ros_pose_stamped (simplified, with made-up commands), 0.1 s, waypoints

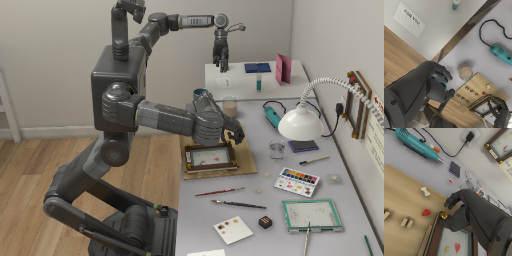R 438 -5 53, 0 0 -100, 100 0 0, 33, tips 15 22 125, 24 70 125, 7 71 126, -10 40 66, -21 39 59. L 421 401 202, -9 -88 -47, -5 -46 88, 23, tips 15 -27 124, 24 -66 125, 6 -66 125, -10 -40 66, -21 -39 59. Base. Camera 381 -1607 1117, -5 85 -53, 100 3 -5
right_pose: {position: {x: 0.4384, y: -0.0047, z: 0.0526}, orientation: {x: -0.707, y: -0.707, z: 0.002, w: 0.002}}
right_gripper: {position: 0.0333}
right_thumb: {thumb_x: 0.0148, thumb_y: 0.0223, thumb_z: 0.1247}
right_index: {index_x: 0.0236, index_y: 0.0705, index_z: 0.1254}
right_middle: {middle_x: 0.0067, middle_y: 0.0708, middle_z: 0.1256}
right_ring: {ring_x: -0.0102, ring_y: 0.0399, ring_z: 0.0660}
right_little: {little_x: -0.0211, little_y: 0.0388, little_z: 0.0594}
left_pose: {position: {x: 0.4210, y: 0.4013, z: 0.2015}, orientation: {x: 0.855, y: -0.045, z: -0.026, w: 0.515}}
left_gripper: {position: 0.0234}
left_thumb: {thumb_x: 0.0151, thumb_y: -0.0275, thumb_z: 0.1242}
left_index: {index_x: 0.0236, index_y: -0.0659, index_z: 0.1255}
left_middle: {middle_x: 0.0062, middle_y: -0.0659, middle_z: 0.1254}
left_ring: {ring_x: -0.0097, ring_y: -0.0400, ring_z: 0.0658}
left_little: {little_x: -0.0211, little_y: -0.0394, little_z: 0.0592}
base: {forward: 0.0000, left: 0.0000, turn_left: 0.000}

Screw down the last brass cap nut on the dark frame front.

right_pose: {position: {x: 0.4371, y: -0.0004, z: 0.0694}, orientation: {x: -0.671, y: -0.741, z: 0.003, w: 0.002}}
right_gripper: {position: 0.0232}
right_thumb: {thumb_x: 0.0159, thumb_y: 0.0309, thumb_z: 0.1228}
right_index: {index_x: 0.0236, index_y: 0.0672, index_z: 0.1249}
right_middle: {middle_x: 0.0057, middle_y: 0.0667, middle_z: 0.1241}
right_ring: {ring_x: -0.0102, ring_y: 0.0404, ring_z: 0.0650}
right_little: {little_x: -0.0213, little_y: 0.0391, little_z: 0.0584}
left_pose: {position: {x: 0.4209, y: 0.4012, z: 0.2016}, orientation: {x: 0.856, y: -0.042, z: -0.025, w: 0.515}}
left_gripper: {position: 0.0235}
left_thumb: {thumb_x: 0.0153, thumb_y: -0.0271, thumb_z: 0.1242}
left_middle: {middle_x: 0.0062, middle_y: -0.0660, middle_z: 0.1255}
left_ring: {ring_x: -0.0097, ring_y: -0.0400, ring_z: 0.0648}
left_little: {little_x: -0.0217, little_y: -0.0395, little_z: 0.0586}
base: {forward: -0.0004, left: 0.0000, turn_left: 0.000}
